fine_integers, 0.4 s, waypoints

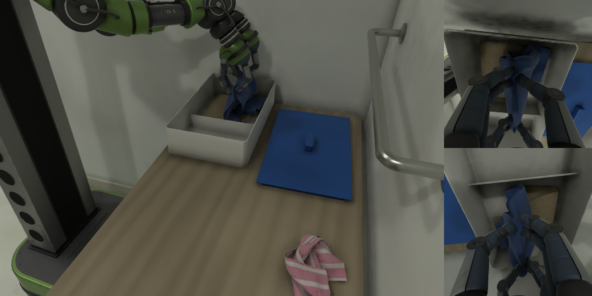R 500 264 127, -2 5 -100, -100 -2 2, 0, tips 0 -11 143, 12 7 146, -12 7 146. L 497 380 126, -2 6 -100, 100 3 -2, 0, tips 0 4 142, 12 -11 146, -12 -12 146. Base. Camera 785 -626 574, -28 76 -58, 94 34 -1
49986,26422,12666,-22310,21806,746,23,0,-1062,14308,1151,688,14632,-1152,654,14621,49668,38046,12648,-21552,-22117,-439,0,0,419,14196,1151,-1093,14607,-1151,-1221,14623,0,0,0

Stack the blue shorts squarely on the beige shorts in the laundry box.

46389,26283,11325,-21324,20857,-1205,0,0,1915,12499,1151,-1940,13106,-1151,-1899,13129,45988,37962,11292,-22378,-22935,-2640,0,0,-2201,12457,1151,1416,13282,-1151,1350,13225,1,-10,2
